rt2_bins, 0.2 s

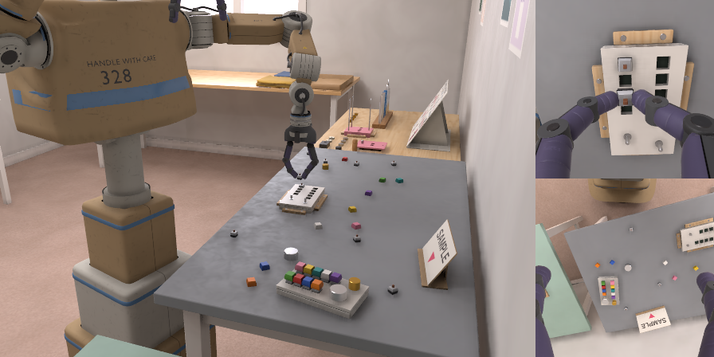R 283 28 1356, 0 0 -100, 0 100 0, 126, tips 0 -74 146, 0 74 147. L 317 374 909, 0 1 -100, 96 29 0, 10, tips 0 14 146, 0 -13 146. Base. Camera 1039 -750 1378, -56 75 -34, 80 60 -1

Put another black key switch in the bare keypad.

0 128 128 128 128 128 128 0 128 128 128 128 128 128 128 128 118 128 128 128 255 128 128 128 128 128 128 128 128 128
